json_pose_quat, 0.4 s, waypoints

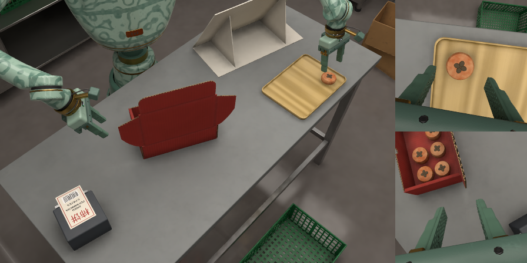R 508 -186 205, 6 47 -88, 100 -8 2, 45. L 409 653 87, 21 7 -97, 33 -94 0, 73. Base. Camera 1237 -153 1113, -55 19 -81, 33 94 0
{"right": {"position": [0.508, -0.186, 0.205], "rotation": [0.157, -0.711, -0.660, -0.188], "gripper": 0.045}, "left": {"position": [0.409, 0.653, 0.087], "rotation": [0.018, -0.980, -0.165, -0.113], "gripper": 0.073}, "base": [0.000, 0.000, 0.000]}

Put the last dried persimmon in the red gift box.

{"right": {"position": [0.508, -0.185, 0.204]}, "left": {"position": [0.410, 0.654, 0.029], "rotation": [0.016, -0.980, -0.165, -0.111], "gripper": 0.069}}
